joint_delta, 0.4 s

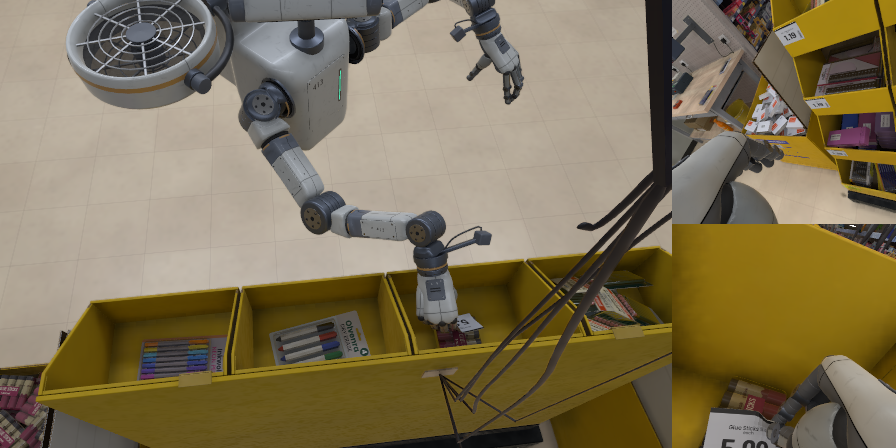R joints 64 13 -19 65 -4 -87 62, 665 -252 341, 32 9 -94, 60 -79 13, 0, tips 17 41 124, 17 50 125, 6 45 63, -10 43 56, -22 42 51. L joints 98 88 -69 123 86 -84 34, 384 308 408, 0 0 -100, -100 1 0, 96, tips 15 12 123, 21 -106 124, 4 -106 125, -13 -107 122, -28 -104 102. Torso joints 646. Camera 708 -672 1323, -33 39 -86, 75 66 1

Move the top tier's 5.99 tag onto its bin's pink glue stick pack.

R517505500397494604498500t501526487i505477488m500500500r500500500l500500500
